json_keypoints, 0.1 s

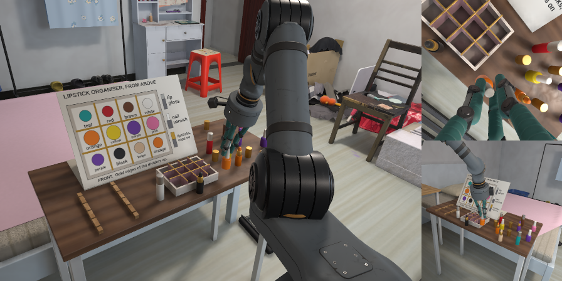R 626 -285 872, 31 0 -95, 95 0 31, 19. Base. Camera -8 297 1375, 68 -55 -48, -60 -80 6
{"arm": {"points": [588.8, -284.9, 986.4, 607.3, -284.5, 866.3, 644.2, -284.6, 878.2]}, "base": [0.0, 0.0, 0.000]}

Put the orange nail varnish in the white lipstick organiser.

{"arm": {"points": [594.9, -246.0, 1018.6, 615.9, -245.3, 899.4, 646.6, -245.4, 909.1]}, "base": [0.0, 0.2, 0.000]}
